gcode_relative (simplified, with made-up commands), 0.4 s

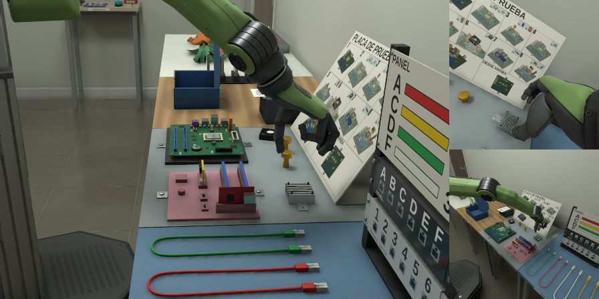R 409 -707 913, 3 8 -100, 92 -39 0, 62, tips 15 8 124, 24 85 125, 6 85 125, -10 40 66. Base. Camera -95 -1434 1273, 39 83 -39, 91 -42 2

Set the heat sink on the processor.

G91 G1 X0.4 Y-0.7 Z-39.7 A0.0 B0.0 C0.0 S61.9
